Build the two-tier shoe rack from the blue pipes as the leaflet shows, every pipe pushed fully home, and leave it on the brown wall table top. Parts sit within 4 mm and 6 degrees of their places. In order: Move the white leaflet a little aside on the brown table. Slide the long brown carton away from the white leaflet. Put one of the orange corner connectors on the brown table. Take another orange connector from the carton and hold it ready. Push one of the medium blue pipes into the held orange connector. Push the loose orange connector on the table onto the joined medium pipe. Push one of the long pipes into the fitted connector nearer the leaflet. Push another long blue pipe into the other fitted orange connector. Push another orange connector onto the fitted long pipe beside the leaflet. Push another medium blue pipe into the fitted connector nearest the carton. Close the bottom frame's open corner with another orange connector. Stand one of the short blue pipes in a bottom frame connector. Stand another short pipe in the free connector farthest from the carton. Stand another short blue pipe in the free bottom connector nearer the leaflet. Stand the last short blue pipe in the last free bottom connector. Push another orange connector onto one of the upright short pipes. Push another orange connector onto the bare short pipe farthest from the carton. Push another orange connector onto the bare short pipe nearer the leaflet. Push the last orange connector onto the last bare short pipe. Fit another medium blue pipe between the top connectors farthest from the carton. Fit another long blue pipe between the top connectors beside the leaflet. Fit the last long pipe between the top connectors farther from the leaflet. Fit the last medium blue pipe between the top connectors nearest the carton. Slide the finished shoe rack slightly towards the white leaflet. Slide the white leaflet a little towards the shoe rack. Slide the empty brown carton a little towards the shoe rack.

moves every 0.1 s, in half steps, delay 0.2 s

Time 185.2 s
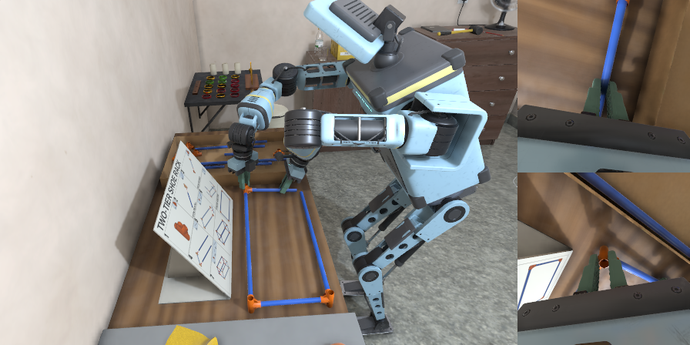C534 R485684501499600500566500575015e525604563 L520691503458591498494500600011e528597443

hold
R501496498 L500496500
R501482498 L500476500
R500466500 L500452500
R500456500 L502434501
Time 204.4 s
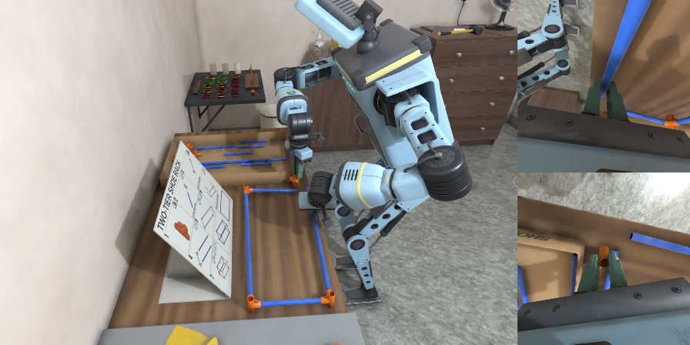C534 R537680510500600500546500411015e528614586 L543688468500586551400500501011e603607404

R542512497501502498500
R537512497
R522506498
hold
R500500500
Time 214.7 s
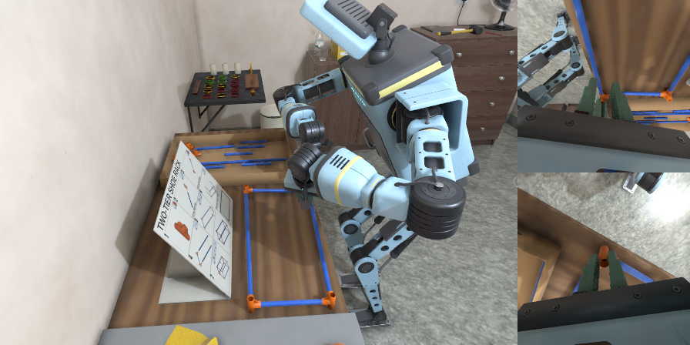C534 R545683503500600502572501430015e529630577 L531662455513592538410495543022e577608378

L450500579493552502500e382506583
L447500580494552500500e392502591
L447500580496552499500e405502596
L450500579497552497500e415502604
L450502579498552495500e424500612
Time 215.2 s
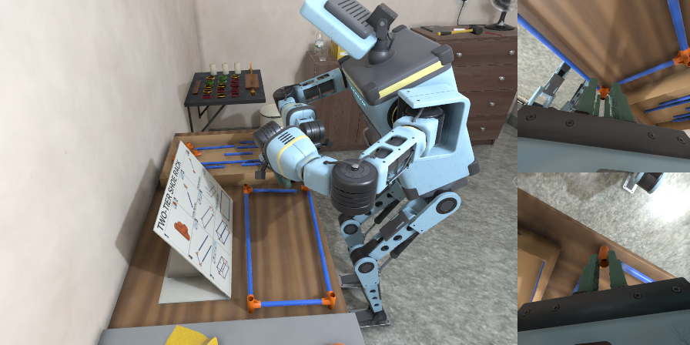C534 R545683503500600502572501430015e529630577 L517662477527594521442498582022e546609402

L448504579500550496500
L448510579502550494500
L455526571501546492500
L470554549500530494500
L485576522501514498500
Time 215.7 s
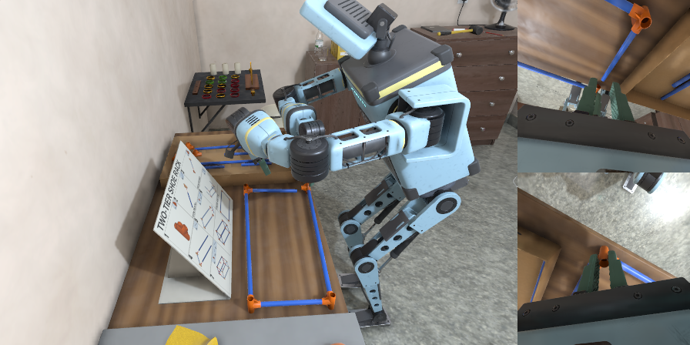C534 R545683503500600502572501430015e529630577 L504665499540591505487501599022e529611435

L495572502
L498554499
L500530500
hold
hold
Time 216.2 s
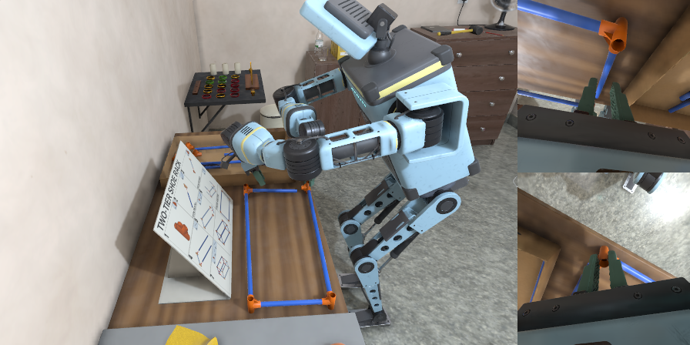C534 R545683503500600502572501430015e529630577 L502680502542591503493500600022e529618442

hold
L497518501501502498500
L497534501
L499536502501500498500
L498530499
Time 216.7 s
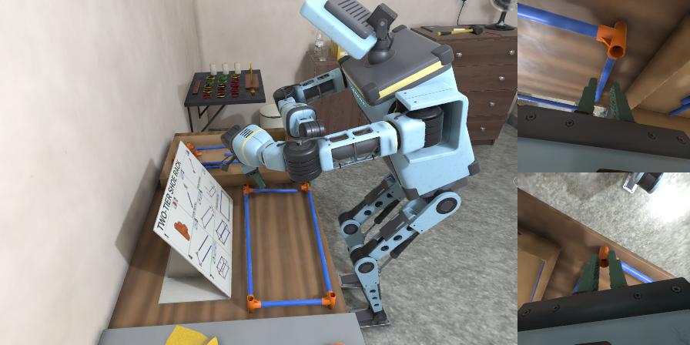C534 R545683503500600502572501430015e529630577 L502684502542591503494500600022e529621444

L500526500
L500524500
L500514500
L500504500
hold
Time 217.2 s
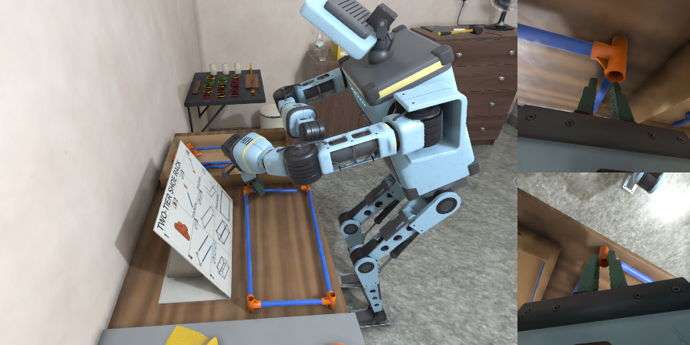C534 R545683503500600502572501430015e529630577 L501690502542591503493500600022e530624445

L500500500500500500478
hold
hold
hold
hold
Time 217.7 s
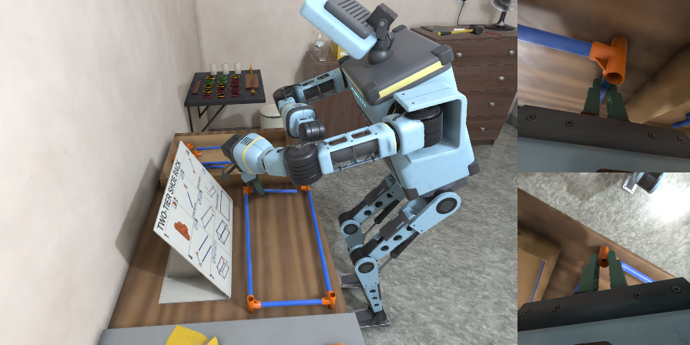C534 R545683503500600502572501430015e529630577 L501690502542591503493500600011e530624445

hold
L497494501501496486500
L495490502503492475500
L497494503503494482500
hold
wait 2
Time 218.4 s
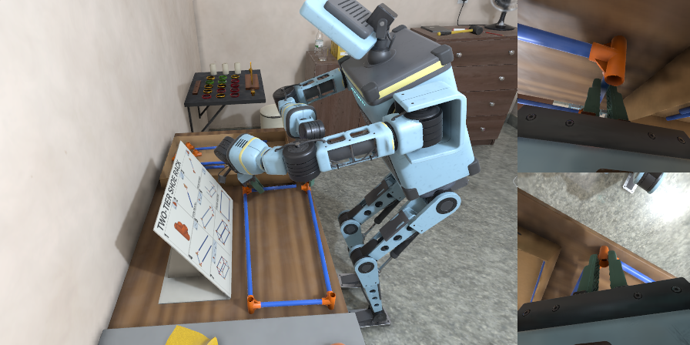C534 R545683503500600502572501430015e529630577 L501689502553585506490499599011e530625451

hold
R496500499499500514500 L501500498500504496500
R494502500498500532500 L501498496500508494500
R494500500498500538500 L501498496500510494500
R492500499498500533500 L501498496500510494500
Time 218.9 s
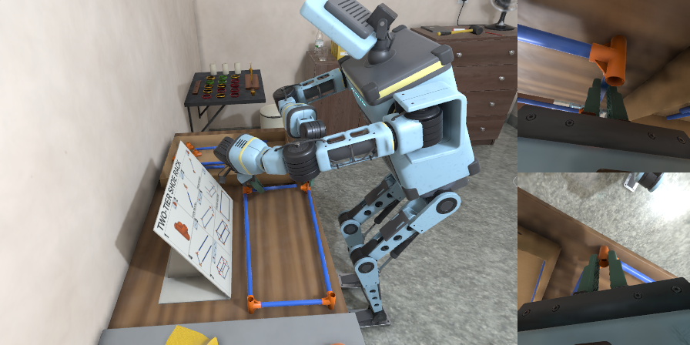C534 R544683503496600502572504430015e528630577 L501689502554584505491499600011e530625452

R496500500498500521500
R500500500 L500500500501502498500
hold
L502502501
hold
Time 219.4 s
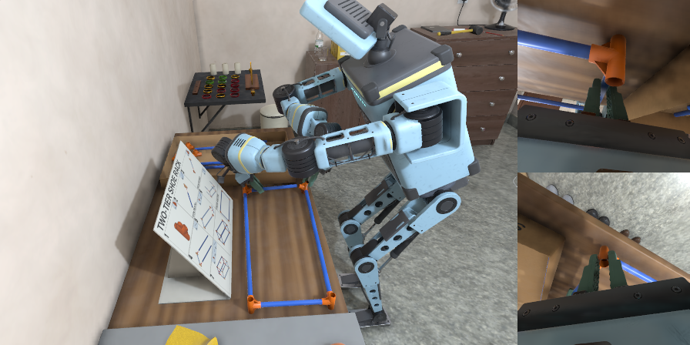C534 R543683503473596500569520430015e528627574 L501688501557582502497499600011e530625455

hold
hold
R499502502
hold
hold
hold
